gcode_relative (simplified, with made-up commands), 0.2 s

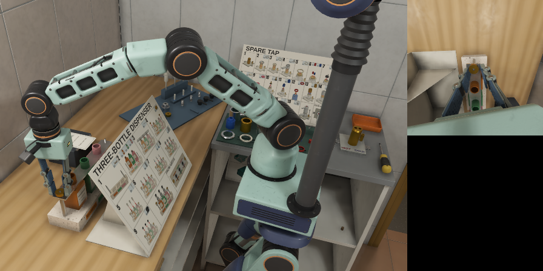R 562 299 996, 0 -1 -100, 96 29 -1, 30. Base. Camera -11 902 1722, 23 -79 -57, -95 -32 7

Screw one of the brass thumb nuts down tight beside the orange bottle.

G91 G1 X-4.5 Y12.0 Z-0.3 A0.0 B0.0 C0.0 S29.2
